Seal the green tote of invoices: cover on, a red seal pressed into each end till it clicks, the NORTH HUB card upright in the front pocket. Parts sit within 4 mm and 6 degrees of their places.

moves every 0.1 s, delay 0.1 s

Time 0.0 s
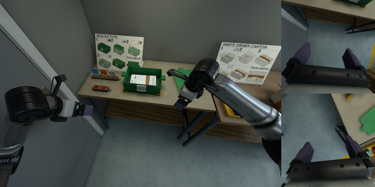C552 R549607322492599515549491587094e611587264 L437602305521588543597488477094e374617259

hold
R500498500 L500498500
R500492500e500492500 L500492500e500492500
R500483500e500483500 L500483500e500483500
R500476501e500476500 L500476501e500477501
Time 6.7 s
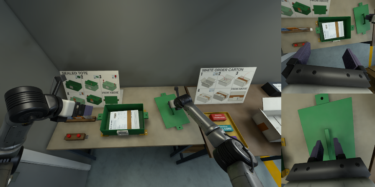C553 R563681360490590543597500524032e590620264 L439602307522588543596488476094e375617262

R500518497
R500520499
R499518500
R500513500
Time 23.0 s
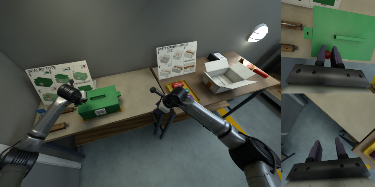C552 R523642332461591517540500592040e597608265 L405649355490591540597500523018e378624261

L549493527501510499500
L549494527501511499500
L549496527500511500500
L549498528500511500500
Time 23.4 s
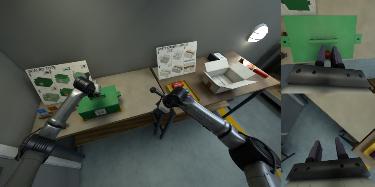C552 R523643332461591517540500592040e597608265 L425647366497591541600499508018e392624273

L550500528500510500500
L549504527501510500500
L547509525501509500500e543494520
L539515520501506500500e536494515
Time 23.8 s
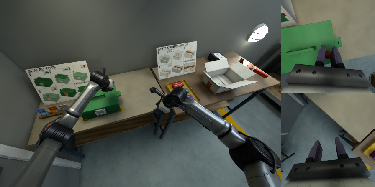C552 R523642332461591517540500592040e597608265 L446648378503591541600500493018e408620285

L529519515500504500500e525491512
L514518508e512494507
L504515503
L500509500
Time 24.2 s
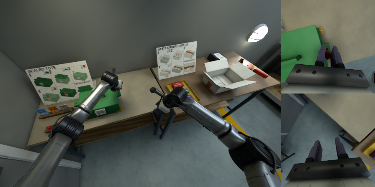C552 R523643332461591517540500592040e597608265 L456654383505591541599500488018e419617290

hold
hold
hold
hold
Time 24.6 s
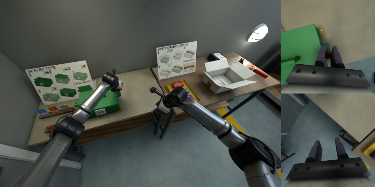C552 R523642332461591517540500592040e597608265 L456656383505591541599500488018e420618290

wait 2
L500501500
L500502500
L500504500
L500504500
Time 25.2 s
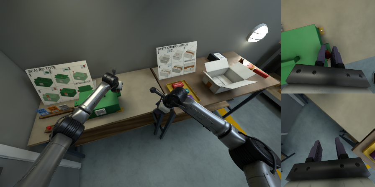C552 R523642332461591517540500592040e597608265 L456656383505591541599500488018e420618290

L500504500
L500505500
L500506500
L500506500
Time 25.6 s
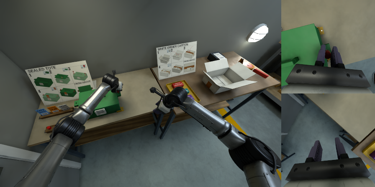C552 R523642332461591517540500592040e597608265 L456658383505591541599500488018e420618290

L500506500
L500506500
L500506500
L500506500
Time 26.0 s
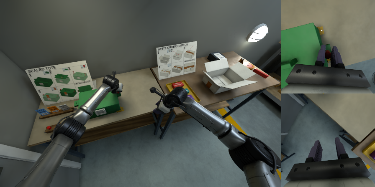C552 R523642332461591517540500592040e597608265 L456661383505591541599500488018e421619289

L500506500
L500506500
L500506500
L500506500
